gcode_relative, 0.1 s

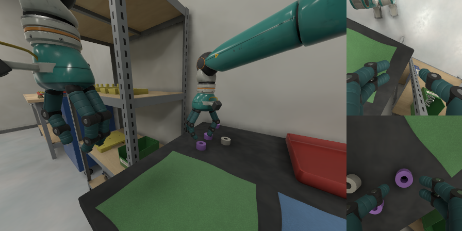R 603 -63 60, 0 2 -100, -36 93 2, 47, tips 0 -33 145, 12 31 147, -12 31 147. L 378 197 139, -1 -1 -100, 18 98 -1, 46, tips 0 32 146, 12 -31 147, -12 -32 147. Base. Head 5 15. Camera 201 8 234, 96 8 -26, 9 -100 0

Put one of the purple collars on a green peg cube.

T1 G91 G1 X0.1 Y-1.1 Z-4.1 A0.0 B0.0 C0.0 S47.0
T2 G91 G1 X0.0 Y0.0 Z0.0 A0.0 B0.0 C0.0 S46.9
